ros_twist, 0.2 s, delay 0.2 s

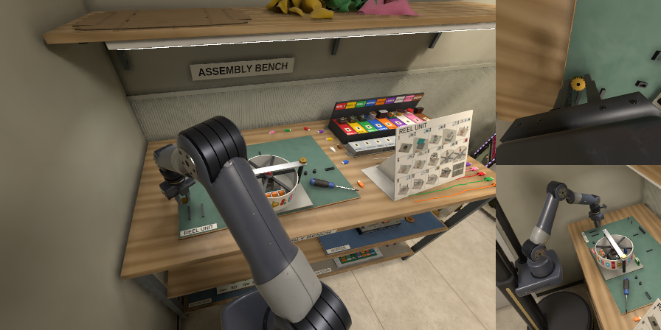R 534 260 45, 0 0 -100, 51 -86 0, 26. Base. Camera 21 135 688, 69 -18 -70, -25 -97 0

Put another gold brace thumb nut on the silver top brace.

twist: {linear: {x: -0.001, y: -0.086, z: 0.077}, angular: {x: 0.00, y: 0.00, z: 0.99}}
gripper: {position: 0.015}
cmd_vel: {linear: {x: 0.000, y: 0.000}, angular: {z: 0.00}}
